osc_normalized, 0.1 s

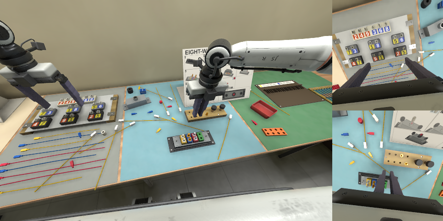R 443 -179 95, 0 0 -100, 8 -100 0, 15. L 510 390 147, 0 0 -100, 0 -100 0, 128. Base. Head -6 50. Camera 147 -8 485, 64 -6 -76, -10 -100 0

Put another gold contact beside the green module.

[0.112, -0.073, -0.043, 0.000, 0.000, 0.000, 0.76, 0.000, 0.000, 0.000, 0.000, 0.000, 0.000, -1.00, 0.000, 0.000, 0.000, 0.000, 0.000]
